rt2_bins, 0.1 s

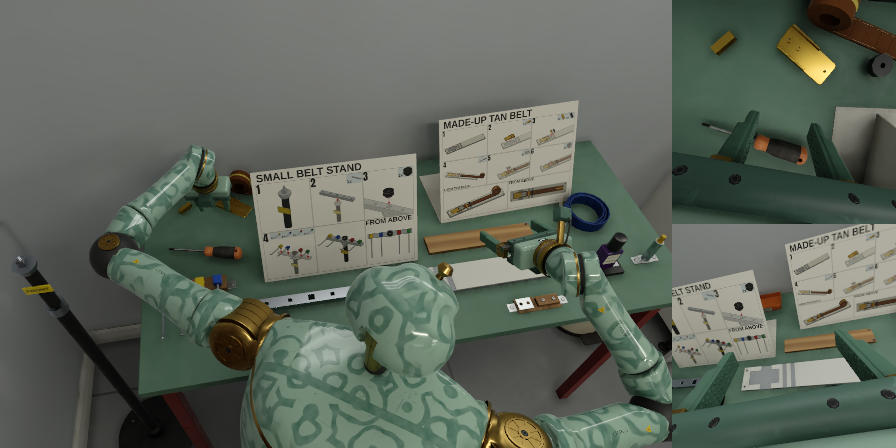R 511 -139 330, 64 58 -50, 66 -75 -2, 110. L 434 577 122, 19 9 -98, 43 -90 0, 56. Base. Camera -253 -62 1188, 57 24 -79, 42 -91 3

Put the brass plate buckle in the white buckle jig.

0 128 128 128 128 128 128 0 135 132 122 128 130 155 126 128 128 128
